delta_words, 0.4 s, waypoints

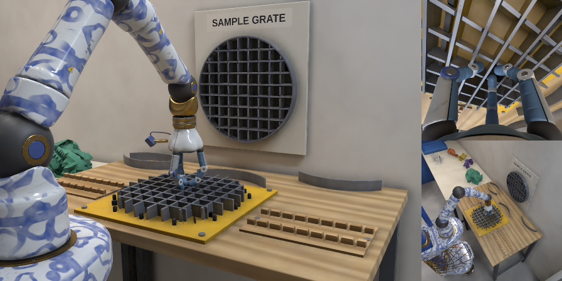R -69 307 1055, 1 100 2, 53 -2 85, 17, tips 0 -24 146, 11 8 144, -10 7 143. Base. Camera 354, 0 18 98, 100 2 0

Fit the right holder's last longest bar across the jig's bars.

R up 11 tipaway 0 open 21t500503501i516506505m482507504 B500500500
